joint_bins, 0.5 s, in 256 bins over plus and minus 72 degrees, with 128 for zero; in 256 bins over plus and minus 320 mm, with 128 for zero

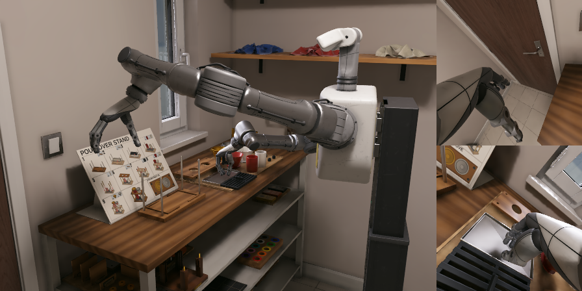R joints 19 50 -31 119 25 -83 60, 589 -337 901, -6 2 -100, 97 -23 -6, 14, tips 16 36 134, 25 65 135, 6 66 135, -11 43 71. L joints 98 77 -81 85 -107 87 -107, 676 409 1229, 0 0 -100, -71 -71 0, 104, tips 9 10 133, 25 -112 135, 7 -113 135, -11 -113 131. Torso joints 782. Base. Camera -7 1433 1564, 32 -91 -27, -94 -33 -1

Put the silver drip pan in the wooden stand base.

142 125 128 109 139 129 119 41 128 128 128 128 128 128 128 128 128 128 128 128 128 128 128 128 128 128 128 255 128 128 128 128 128 128 128 128 128 128 128 128 128 128 128 128
